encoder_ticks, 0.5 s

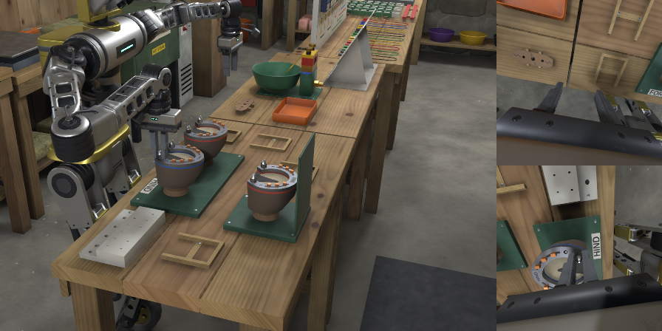R joints 63 58 -63 140 -97 103 166, 286 -192 1003, 0 0 -100, -100 -4 0, 13. L joints 134 95 -121 125 -85 103 28, 300 390 1063, 0 0 -100, -7 -100 0, 60. Torso joints 467. Base. Camera 864 -1457 1653, -23 87 -44, 96 27 2
2762,2703,1331,3642,949,3219,3936,13,3577,3129,669,3472,1076,3218,2363,60,467,0,0,2048

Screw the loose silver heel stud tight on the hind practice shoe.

2763,2703,1330,3642,950,3218,3908,28,3578,3129,669,3472,1076,3218,2363,60,467,0,0,2048
